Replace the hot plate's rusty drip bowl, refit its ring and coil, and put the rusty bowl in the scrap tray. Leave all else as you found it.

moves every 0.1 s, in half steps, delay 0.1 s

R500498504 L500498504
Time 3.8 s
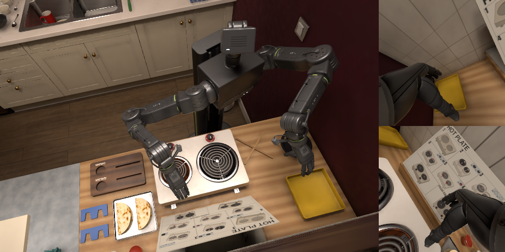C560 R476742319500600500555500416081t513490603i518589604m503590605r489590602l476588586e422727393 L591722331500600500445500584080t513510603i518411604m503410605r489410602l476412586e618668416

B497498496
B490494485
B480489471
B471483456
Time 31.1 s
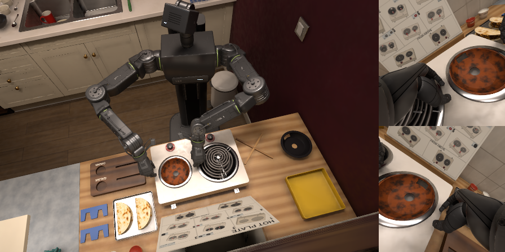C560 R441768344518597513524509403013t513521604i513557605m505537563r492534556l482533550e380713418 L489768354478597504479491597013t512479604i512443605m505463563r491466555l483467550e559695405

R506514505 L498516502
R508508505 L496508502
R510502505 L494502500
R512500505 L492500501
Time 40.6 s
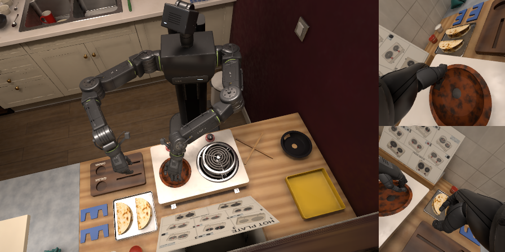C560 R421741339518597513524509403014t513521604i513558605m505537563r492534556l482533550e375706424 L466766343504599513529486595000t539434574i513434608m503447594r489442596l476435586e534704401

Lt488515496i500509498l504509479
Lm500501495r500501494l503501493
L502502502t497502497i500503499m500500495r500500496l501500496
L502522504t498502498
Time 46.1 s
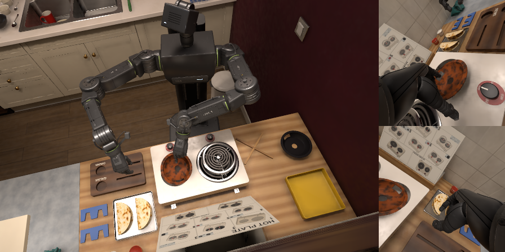C560 R421741339518597513524509403014t513521604i513558605m505537563r492534556l482533550e375705424 L473758362502600506529493595058t512509604i513414605m505463562r492466555l482468551e550692404

L502506504t500495501i500505499
L504520506500500498500t500491500i500511492
L507532507t500488496i500512491
L507538509t500490494i500511487
L507534509i501510492
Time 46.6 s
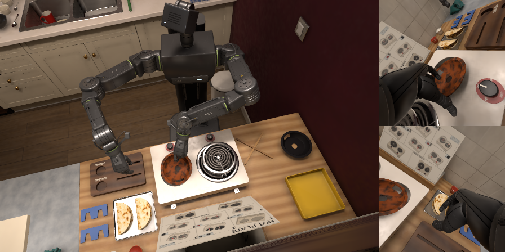C560 R421741339518597513524509403014t513521604i513558605m505537563r492534556l482533550e375705424 L473761363503600506529493595046t513504603i513426599m505463562r492466555l482468551e549694403

L505526510t499499494i501510496
L505518508t501502491i500502499
L503514508t499499489i500503500
L502512504t500492492
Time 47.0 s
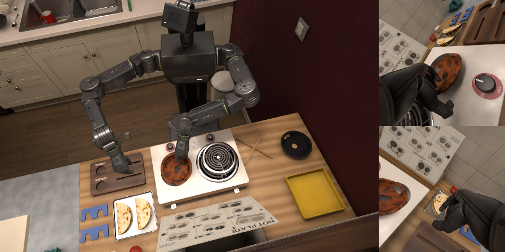C560 R421741339518597513524509403014t513521604i513558605m505537563r492534556l482533550e375705424 L474766364503600506529493595031t513494599i513437592m505463562r492466555l482468551e550696402

L502510502t501490495
L502506500t500499500i501503499l501499499
L502504498t500497500i501507498m500500499r500500499l501499498
L500502496t500497499i500499500m500500501r500500501l500499500
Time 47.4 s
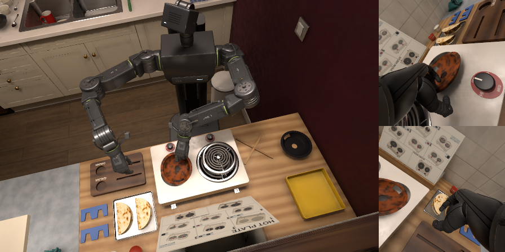C560 R421741339518597513524509403014t513521604i513558605m505537563r492534556l482533550e375705424 L474768364503600506529493595023t513487592i514439591m505463562r492466555l482467550e549698402

L500502496t500495498i500502500m500501500r500500499l500500499
L500500496i499496501m500500501r500500501l500500501
hold
hold
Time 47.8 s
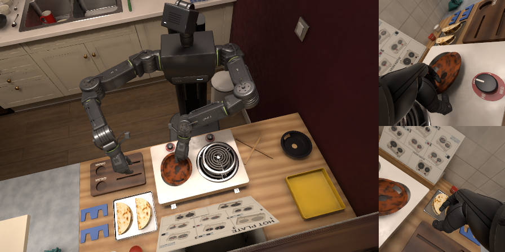C560 R421741339518597513524509403014t513521604i513558605m505537563r492534556l482533550e375705424 L473769363503600506529493595018t513483590i514440591m505463562r492466555l482467550e549698402

hold
Lt501498500i500503500
Lt501495500i500505500
Li501505500
Li501505500
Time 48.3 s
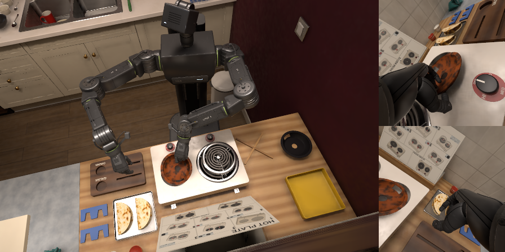C560 R421741339518597513524509403014t513521604i513558605m505537563r492534556l482533550e375705424 L473769363503600506529493595015t514480590i514441592m505463563r492466556l482467550e549698402

Li500505500
Lt500499500i500505500
Lt500498500i500505500
Lt501497500i501505500
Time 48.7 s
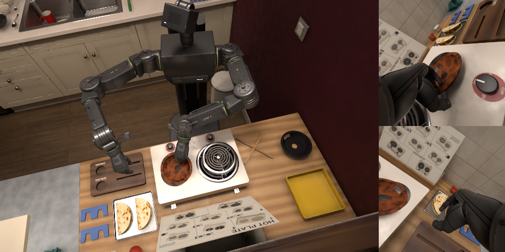C560 R421741339518597513524509403014t513521604i513558605m505537563r492534556l482533550e375705424 L473769363503600506529493595009t514477590i515447592m505463563r492466556l482467550e549698402

Lt501496500i501505500
Lt500496500i500505500
Lt500496500i500505500
Li501505500
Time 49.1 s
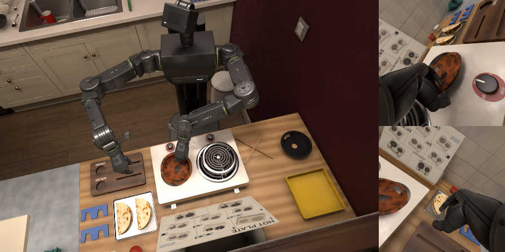C560 R421741339518597513524509403014t513521604i513558605m505537563r492534556l482533550e375705424 L473769363503600506529493595003t515473591i515453592m505463563r492466556l482467550e549698402

Lt500497500i501505500
Lt500496499
Lt500495499i500502499
Lt500495500
Lt501496498i501505497m500500499r500500499l500500499
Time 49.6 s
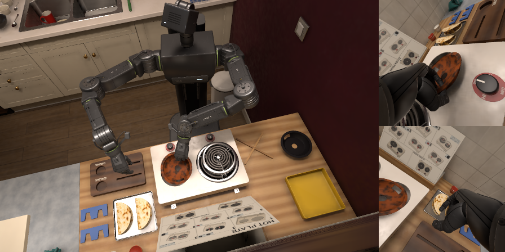C560 R421741339518597513524509403014t513521604i513558605m505537563r492534556l482533550e375705424 L473769363503600506529493595000t515470591i516457592m505463563r492466556l482467550e549698402

L502494504t501492495i502510494m500500497r500500497l500500498
L502488504t502489492i503513490
L502476504i502512491m500500497l501500498
L502466504t502487493i503512491m500500497r500500498l501499498e500476506
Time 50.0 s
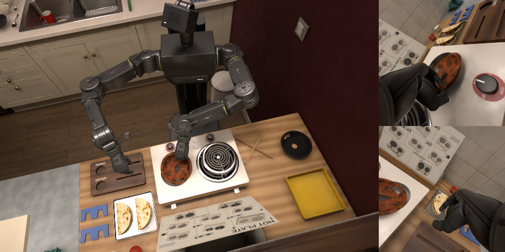C560 R421741339518597513524509403014t513521604i513558605m505537563r492534556l482533550e375705424 L473768363503600506529493595000t515469591i516458592m505463560r492466553l482467549e549698402

L502452504496500500500r500500498
L502442502488502503500m500500497r500500498l500500498
L502436504477502508500
L504434506465500513500m500500498r500500498l500500498
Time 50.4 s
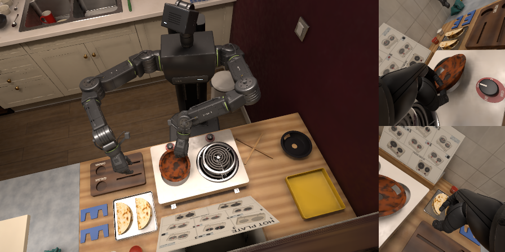C560 R420741339518597513524509403014t513521604i513558605m505537563r492534556l482533550e375706424 L473760363502600503530497595000t514469590i516458592m505463557r492466551l482466546e550693403

L517436509459496513500m500500498r500500498
L535440505459490513500
L572458500469480509500m500500498r500499498l500499498e558484521
L604476495482472505500e570490526
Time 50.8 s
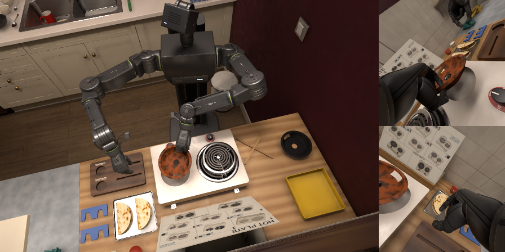C560 R421741339518597513524509403014t513521604i513558605m505537563r492534556l482533550e375706424 L476749363495598479526521594000t514469590i516458592m505463555r492466549l482466545e556689406

L630492491494464502500e577496530
L638498491498462500500e579500534
L640500488500460500500m500499499r500499499e577502536
L640500488502460498500e573504538
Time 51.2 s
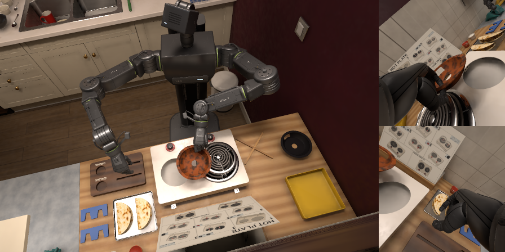C560 R421741339518597513524509403014t513521604i513558605m505537563r492534556l482533550e375706424 L495747361497596473509527596000t514469590i516458592m505463553r492465548l482465543e569687411

L639500486502460500500e568504541
L639500484502460498500e558488545
L639500482500460500500e552488546
L639498478500460498500e548494542
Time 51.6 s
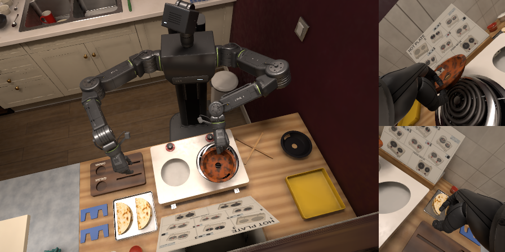C560 R421741339518597513524509403014t513521604i513558605m505537563r492534556l482533550e375706424 L521747358504596474484526595000t514469590i516458592m505462553r492465547l482465543e582687418

L638498474500460498500e547508538
L638500472502462498500e543514535
L636500469502462500500e537518529
L636500465500462500500e530514526
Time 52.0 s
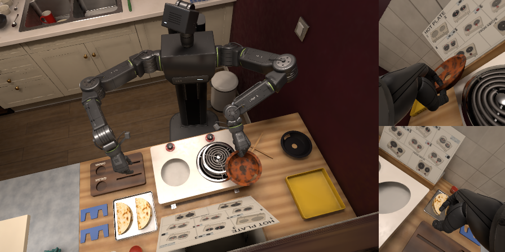C560 R421741339518597513524509403014t513521604i513558605m505537563r492534556l482533550e375706424 L545747353509597476463526589000t514469590i516458592m505462553r492465547l482465543e591687426

L633498461500462500500e524518518
L633498459500464498500e519524510
L633500455500464498500e512524503
L633500453500466498500e504518496
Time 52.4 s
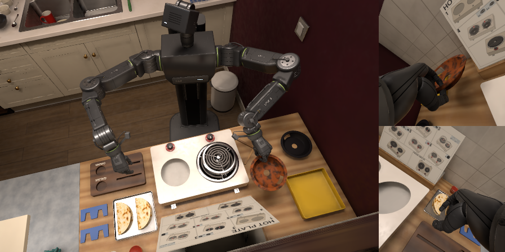C560 R421741339518597513524509403014t513521604i513558605m505537563r492534556l482533550e375706424 L568747346514597479444525579000t514469590i516458592m505462553r492465547l482465543e596690430

L630500451500466498500
L628498451500466498500
L628498449498466498500
L628498449498466500500
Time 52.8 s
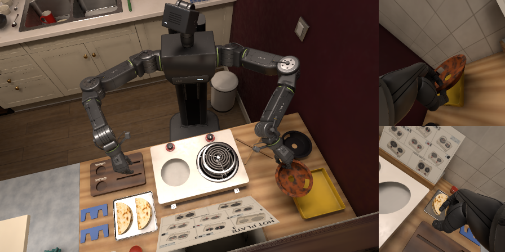C560 R421741339518597513524509403014t513521604i513558605m505537563r492534556l482533550e375706424 L590747337518597483429525566000t514469590i516458592m505462553r492465547l482465543e597693430

L626502449498466500500e464522453
L620508452500468498500
L601528461498472498500
L576550470498478498500
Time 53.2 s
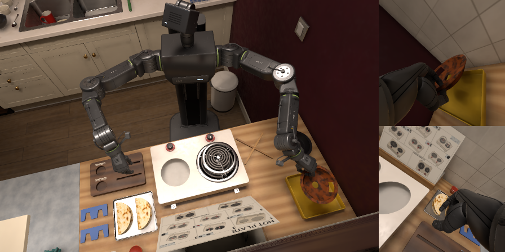C560 R421741339518597513524509403014t513521604i513558605m505537563r492534556l482533550e375705424 L612748328521597487418525551000t514469590i516458592m505462553r492465547l482465543e592697423

L545572482
L523582492
L508586499500498498500
L500580502
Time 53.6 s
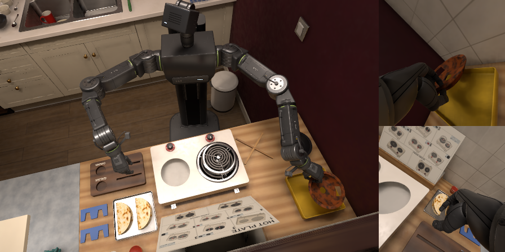C560 R421741339518597513524509403014t513521604i513558605m505537563r492534556l482533550e375705424 L620760325522597488414525545000t514469590i516458592m505462553r492465547l482465543e586706416

L498556502
hold
hold
hold
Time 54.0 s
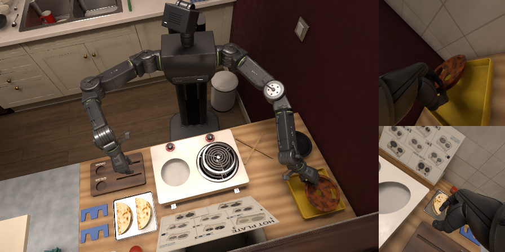C560 R421741339518597513524509403014t513521604i513558605m505537563r492534556l482533550e375705424 L620770325522597488414525544000t514469590i516458592m505462553r492465547l482465543e584713414

hold
hold
L498498504
L496498504
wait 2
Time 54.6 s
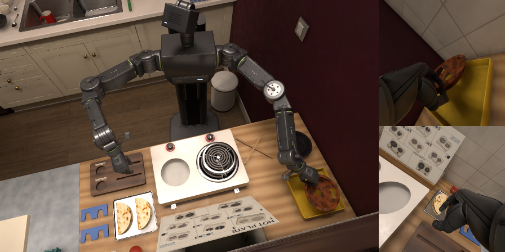C560 R421741339518597513524509403014t513521604i513558605m505537563r492534556l482533550e375705424 L620770325523597488414525544000t514469590i516458592m505462553r492465547l482465543e584713414

hold
L503512512
L508528519
L510540521
L507544513498500500500
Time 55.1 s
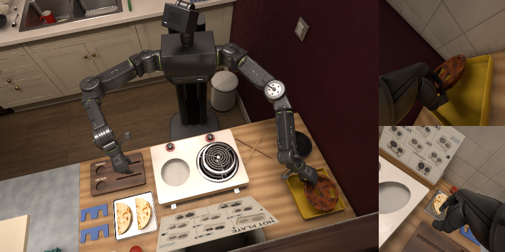C560 R421741339518597513524509403014t513521604i513558605m505537563r492534556l482533550e375705424 L621773326523597488414525544000t514469590i516458592m505462553r492465547l482465543e585713415

L503542508
L498542504
L498536502
L498530504
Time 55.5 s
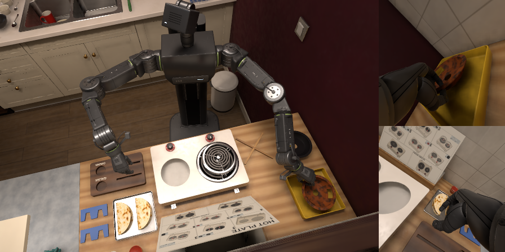C560 R421741339518597513524509403014t513521604i513558605m505537563r492534556l482533550e375705424 L621781327522597488414526544000t514469590i516458592m505462553r492465547l482465543e585717415

L498524502
L498520504
L498516502
L500514504
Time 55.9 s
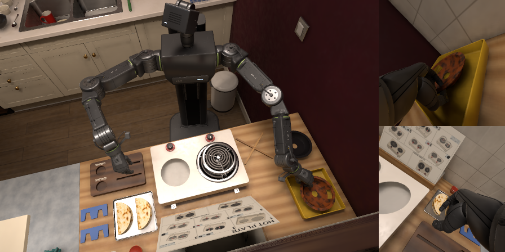C560 R421741339518597513524509403014t513521604i513558605m505537563r492534556l482533550e375705424 L621785327522597488414526544000t514469591i516458592m505462553r492465547l482465543e584721414

hold
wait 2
L498498504t502490495i502509494
L496498504t501496498i501503498
Lt500501500i500499500
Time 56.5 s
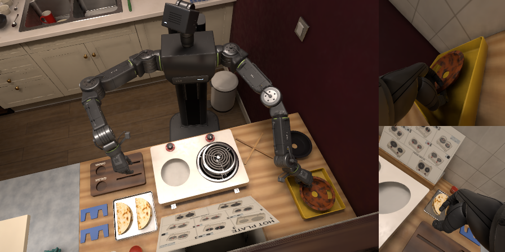C560 R421741339518597513524509403014t513521604i513558605m505537563r492534556l482533550e375705424 L621787327523597488414526544000t514469591i516458592m505462553r492465547l482465543e583722414

L496496504t500502500
L496496504t500503500i500498501
L497496506t500503500i499498501
Lt500506500i499493500m500500501r500500501l500500501
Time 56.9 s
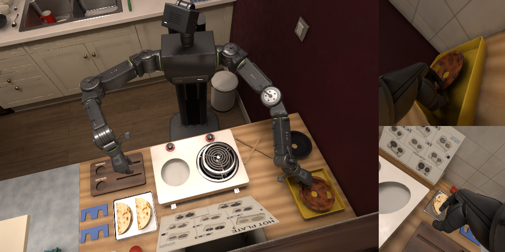C560 R421741339518597513524509403014t513521604i513558605m505537563r492534556l482533550e375705424 L621787327523597488414526544000t514471591i516457592m505462553r492465547l482465543e583722414

L497496506t499512500i498487499m500501505r500502503l501502502
Lt499515498i498484499m500502506r500501505l500502504
L496496504t499513499m500501506l500501503
L498490504t500504500m500500505r500500502l500500502
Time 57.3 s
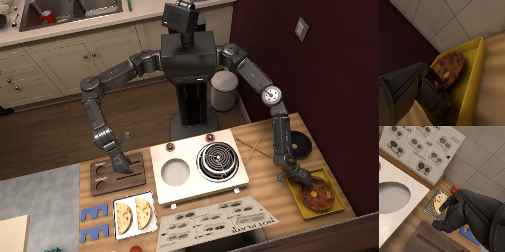C560 R421741339518597513524509403014t513521604i513558605m505537563r492534556l482533550e375705424 L620786328523597487414526544015t514482591i514445592m505463557r492466550l482467545e584721415

L498482504t501498501r500500502l500500501
L498468504t500496500m500500502l500500501
L498454504t500497500m500500501l500500501
L500434504t500498500m500500501r500500502l500500501
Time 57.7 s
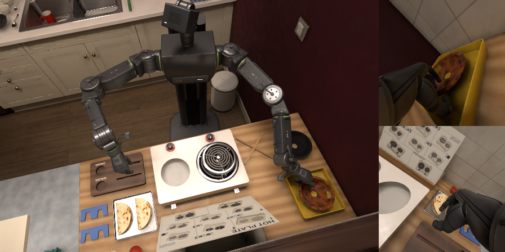C560 R421741339518597513524509403014t513521604i513558605m505537563r492534556l482533550e375705424 L620784328523597488414526544021t514485591i514439592m505463561r492466553l482467547e585720415

L500426504r500500502l501500502
L498442502
L500468504
Ll500500501
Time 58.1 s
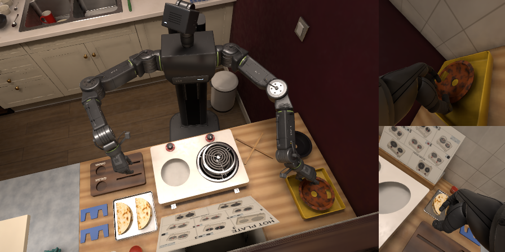C560 R421741339518597513524509403014t513521604i513558605m505537563r492534556l482533550e375705424 L620773328523597487414526544019t514483591i514439592m505463562r492466555l482467549e588714417

hold
hold
L498498502
B499493503
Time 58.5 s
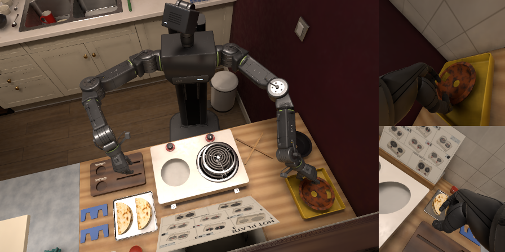C560 R421741339518597513524509403014t513521604i513558605m505537563r492534556l482533550e375705424 L620772328523597488414526544019t514483591i514439592m505463562r492466555l482467550e588713418

B498481509
B497468516
B496456521
B496446525
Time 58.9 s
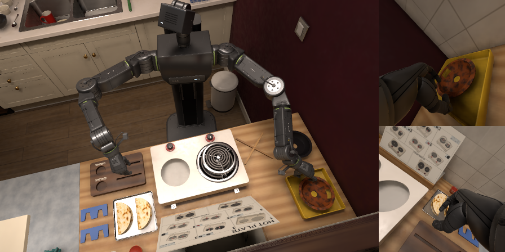C560 R419741338517598514526509404014t513521604i513558605m505537563r492534556l482533550e370705422 L618773331522597488413525542019t514483591i514439592m505463562r492466555l482467550e583713420

B495439528
B495436530
B495436530
B496439528
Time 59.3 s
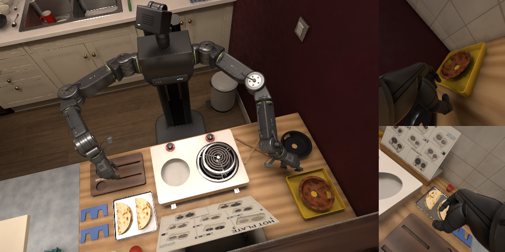C560 R404741333517597515534509406014t513521604i513558605m505537563r492534556l482533550e352705413 L603772344524597490410526535019t514483591i514439592m505463562r492466555l482467550e565713428

B496446525
B496455521
B497467516
B498480510
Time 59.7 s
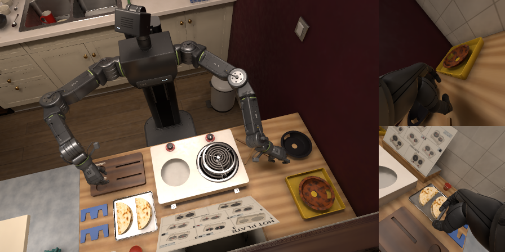C560 R393742328516597516540509409014t513521604i513558605m505537563r492534556l482533550e336705404 L591772353525597492408526528019t514483591i514439592m505463562r492466555l482467550e546713435

hold
hold
hold
hold
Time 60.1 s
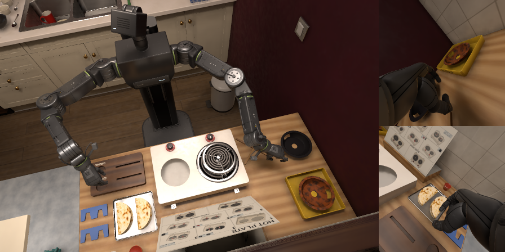C560 R393741328515597516542509409014t513521604i513558605m505537563r492534556l482533550e332705402 L591772354524597492407526527019t514483591i514439592m505463562r492466555l482467550e542713436

hold
hold
hold
hold
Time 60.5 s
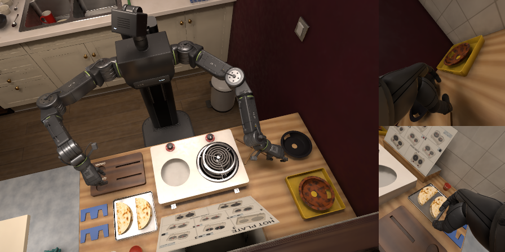C560 R393741328515597516542509409014t513521604i513558605m505537563r492534556l482533550e332705402 L590772354525597492407526527019t514483591i514439592m505463562r492466555l482467550e543713436

L521500540
L541500579500502500500
L557500610
L560500617
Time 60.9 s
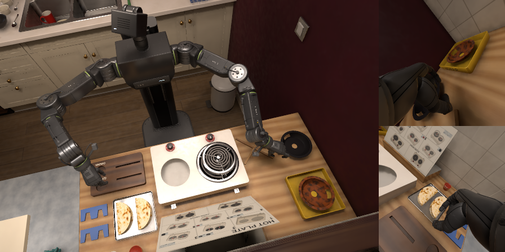C560 R393742327515597517542509409014t513521604i513558605m505537563r492534556l482533550e332705402 L593772359525597492407526527019t514483591i514439592m505463562r492466555l482467550e546712441

L560504615500502500500
L555508608502502500500
L543524587
L531536562
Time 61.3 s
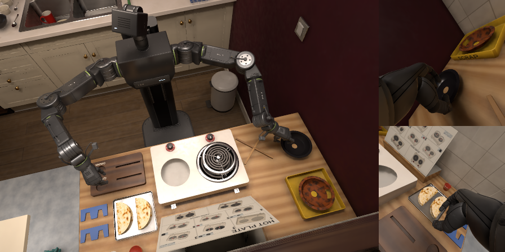C560 R393741328515597516542509409014t513521604i513558605m505537563r492534556l482533550e332705402 L605773381525596492408526529019t514483591i514439592m505463562r492466555l482467550e556711460

L517532535
hold
L500504506
hold
